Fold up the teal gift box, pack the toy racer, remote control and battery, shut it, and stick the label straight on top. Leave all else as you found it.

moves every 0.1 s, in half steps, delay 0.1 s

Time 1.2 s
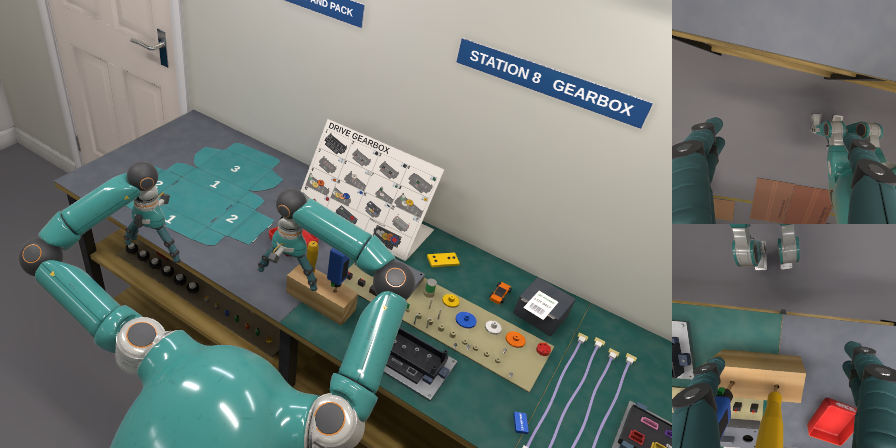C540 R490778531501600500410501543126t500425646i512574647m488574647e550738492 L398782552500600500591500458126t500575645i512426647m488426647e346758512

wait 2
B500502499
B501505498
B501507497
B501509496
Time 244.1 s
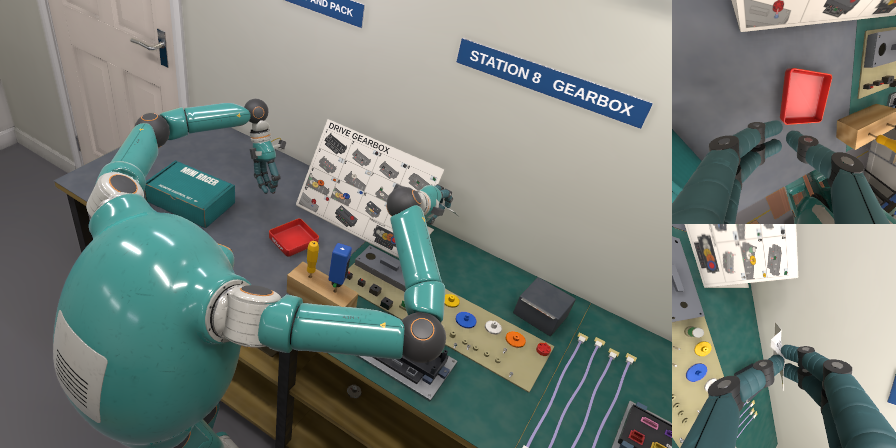C540 R578725550553550568531413539000t500492645i512505647m488504646e555720440 L467780626522592467562461432003t500511645i512490647m488490647e387728612

B494539513
B494540513
B494539514
B493539514
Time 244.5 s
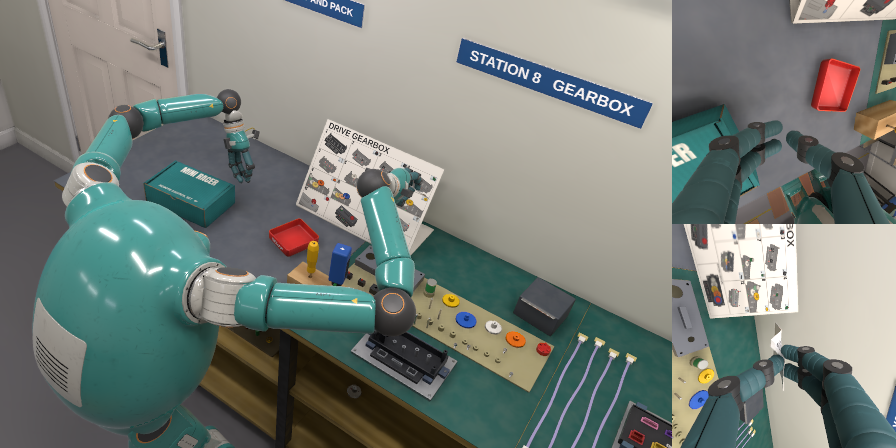C540 R561725566550550570529413541000t500492645i512505647m488504646e542720455 L446780637523592468565461435003t500511645i512490647m488490647e367728619

B494538513
B494537513
B494535512
B495534512
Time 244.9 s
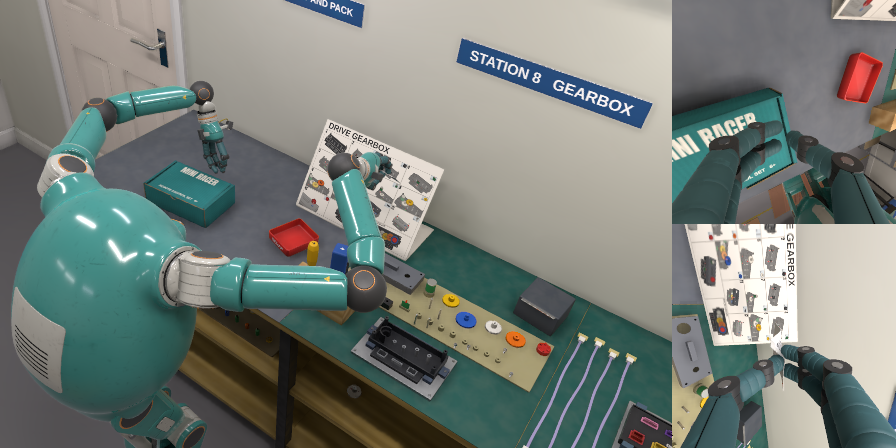C540 R543724580548550572527413542000t500492645i512505647m488504646e529719469 L426780647525592469567461438003t500511645i512490647m488490647e348728626

B495532511
B495530511
B496528510
B496526509
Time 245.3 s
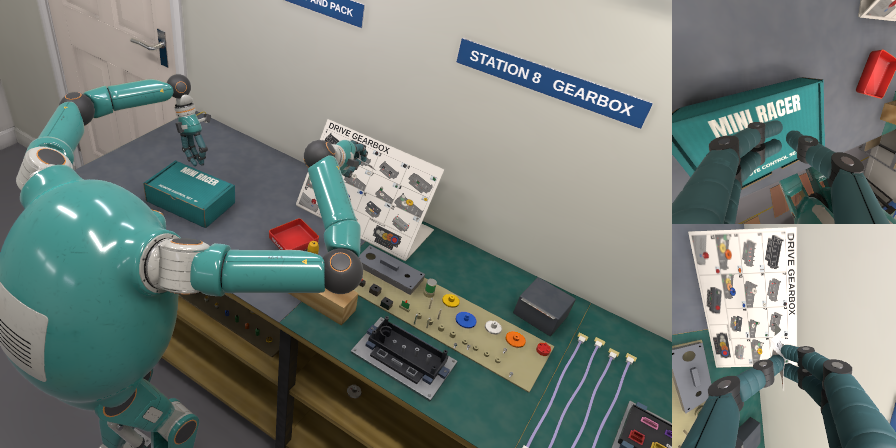C540 R526725593545550574526413543000t500492645i512505647m488504646e515720482 L406780655526592470570461440003t500511645i512490647m488490647e327728632

B497522507
B497519506
B498516506
B498513505
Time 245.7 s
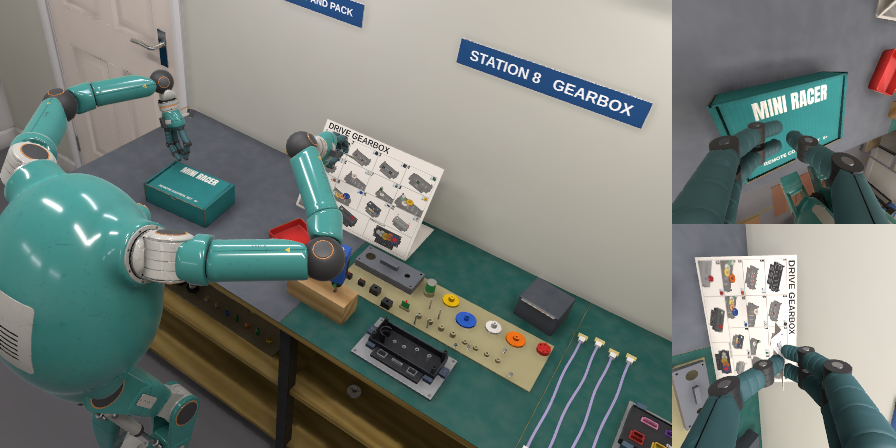C540 R516725600543550575525413543000t500492645i512505647m488504646e507720489 L395780660526592470571461442003t500511645i512490647m488490647e317728634

B498510503
B499507502
hold
hold
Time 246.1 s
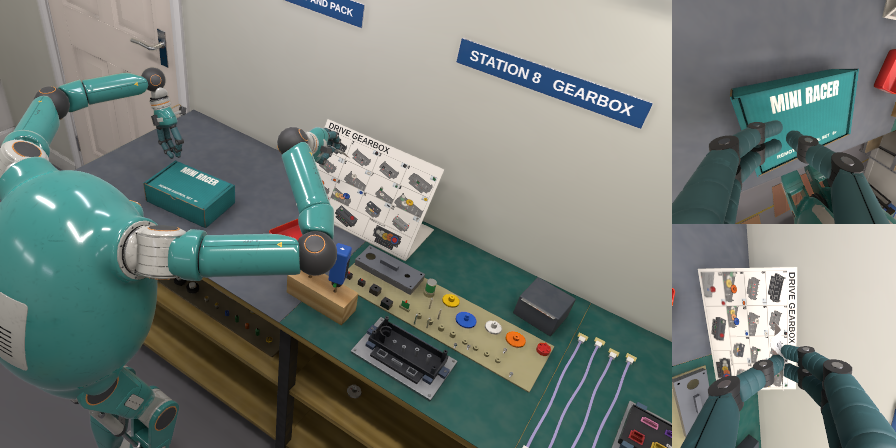C540 R511724603543550575524413544000t500492645i512505647m488504646e505720491 L390780662527592470572461442003t500511645i512490647m488490647e314728635

hold
hold
hold
hold
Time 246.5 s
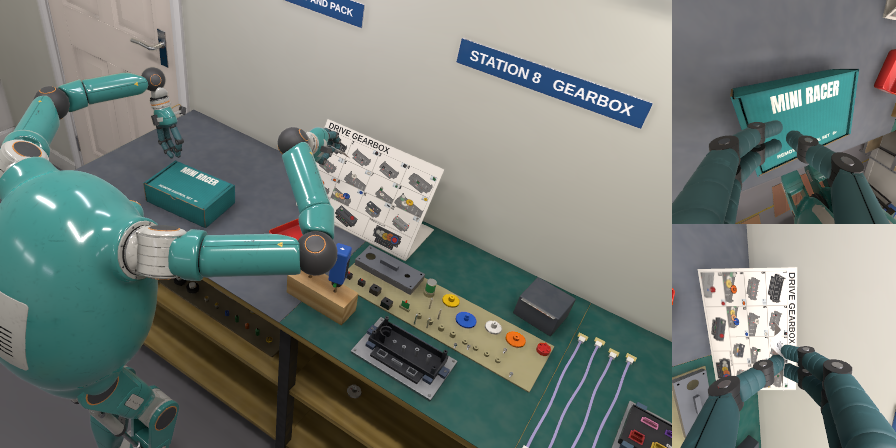C540 R512725603542550575525413544000t500492645i512505647m488504646e505720491 L390780662527592471572461442003t500511645i512490647m488490647e313728635

hold
hold
R459518515499500501500t500504498i500495498m500496498
R415536530496500501500t500501500i500499500m500499500
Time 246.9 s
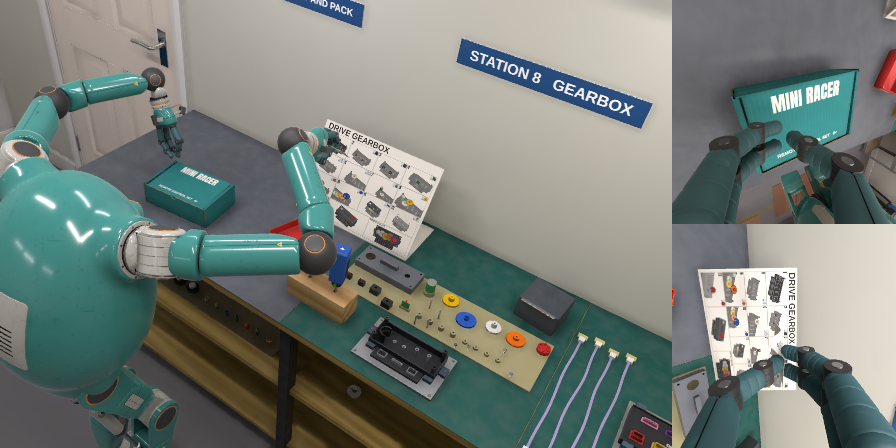C540 R511725603543550575525413544000t500492645i512505647m488504646e505720491 L390780662527592471572461442003t500511645i512490647m488490647e313728635

R390548539494498503500t500499500i500501500m500501500
R387548542494498503500t500498500i500502500m500503500
R383552540493500504500t500498500i500502500e478524599
R379550542493500504500
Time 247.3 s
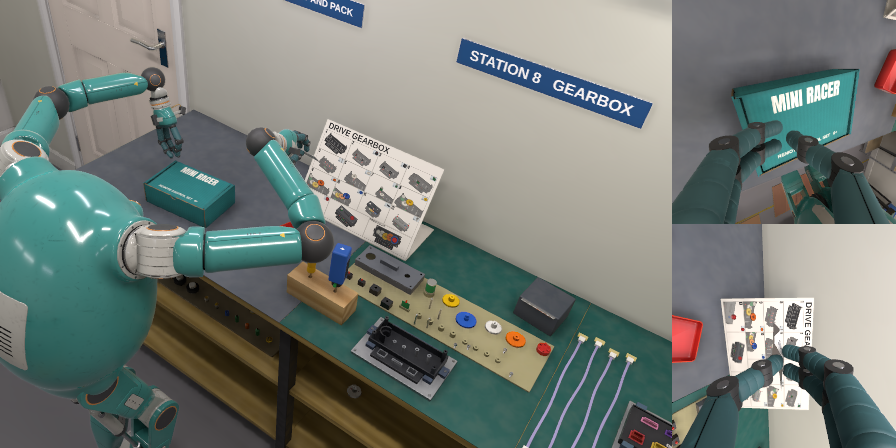C540 R485737613541555573527416548000t500490645i512507647m488506646e502727512 L390780662526592471572461442003t500511645i512490647m488490647e313728635

R380550540493498504500t500499500i500501500
R380552540494498503500
R380552540494500503500e439524601
R380552540493500504500e430520598
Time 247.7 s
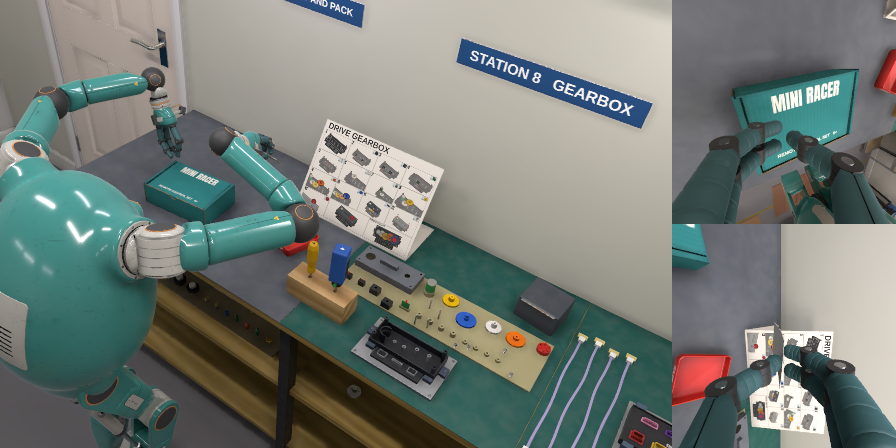C540 R460748622539559571528419552001t500489645i512507647m488507646e492733534 L390780662526592471572461442003t500511645i512490647m488490647e313728635

R382552542493498504500e423522591
R383556540493498504500e419526583
R380550540494498503500t500499499e411522578
R382550539494498503500e405522569
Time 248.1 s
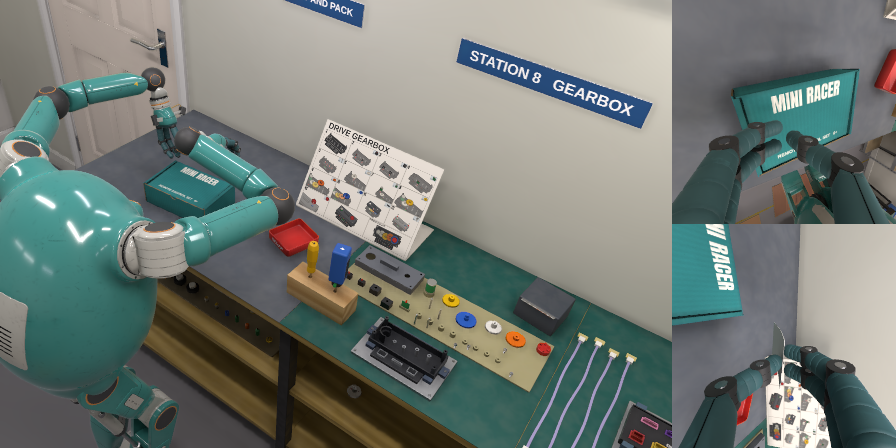C540 R438758630537563568530422555001t500489645i512507647m488507646e480736549 L390780662526592471572461442003t500511645i512490647m488490647e313728635

R382550539494498503500e403520560
R386552537494500503500e400518552
R390548536494498503500e402516542
R406538532496498504500e412510529
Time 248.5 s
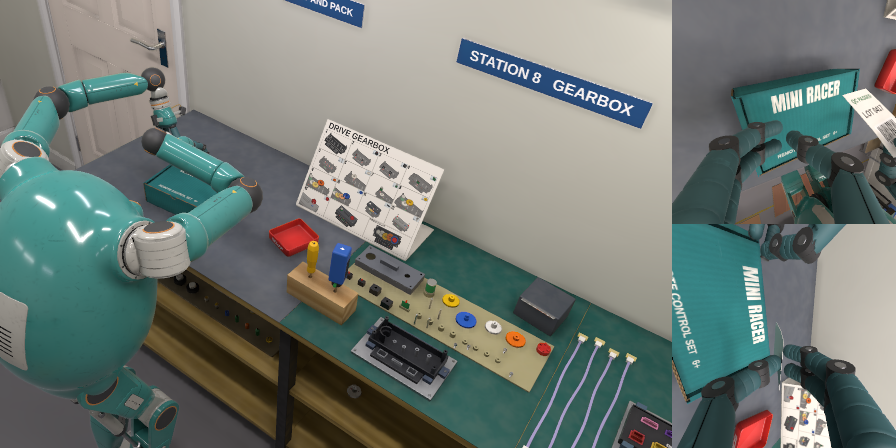C540 R410770639535567565531426559002t500488644i512507647m488507646e453741565 L390780662527592471572461442003t500511645i512490647m488490647e313728635

R445526517t500501501
R480508505
R500502500
hold
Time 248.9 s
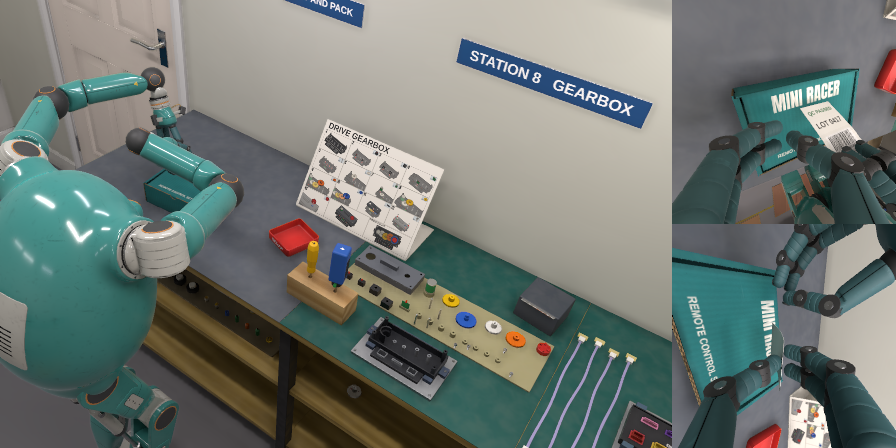C540 R403773642534568564532427560001t500489645i512507647m488507646e446742567 L390780662527592471572461442003t500511645i512490647m488490647e313728635

hold
hold
hold
hold
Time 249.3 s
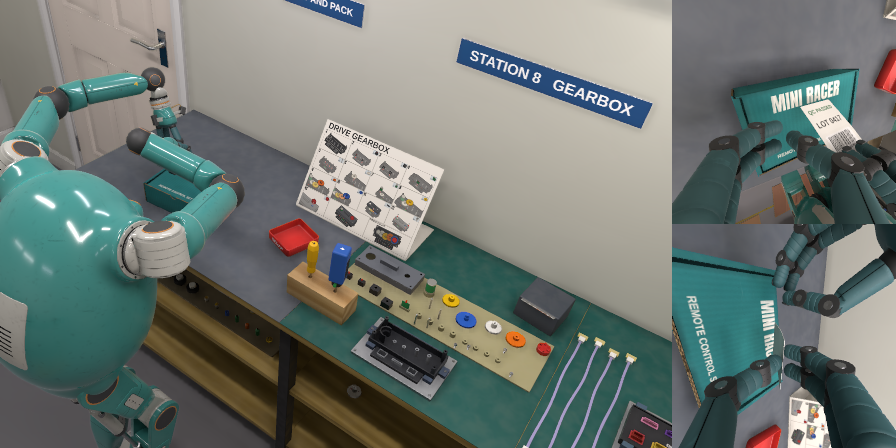C540 R403773642534568565532427560001t500489645i512507647m488507646e446742566 L390780662527592471572461442003t500511645i512490647m488490647e313728635

R497512503496494490500
R494524503490488481500
R493528498493490484500
R494528494497494491500
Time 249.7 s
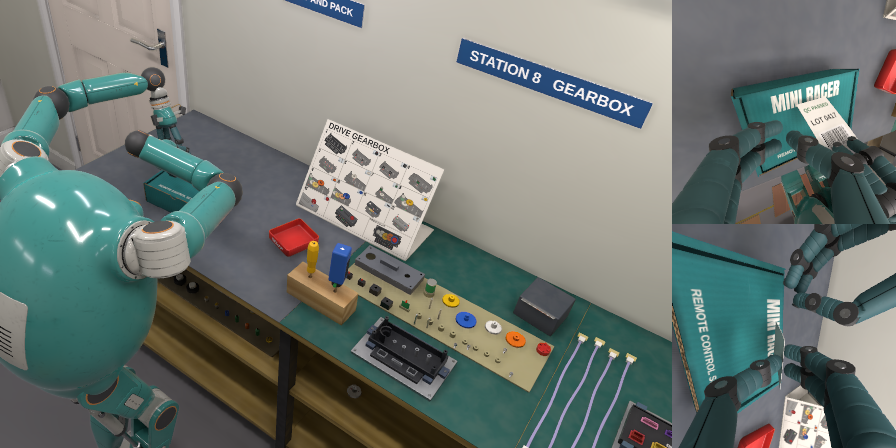C540 R402776642536568564523427565001t500489645i512507647m488507646e445742567 L390780662527592471572461442003t500511645i512490647m488490647e313728635

R492528489t500500499
R490524484
R490522481
R492522483
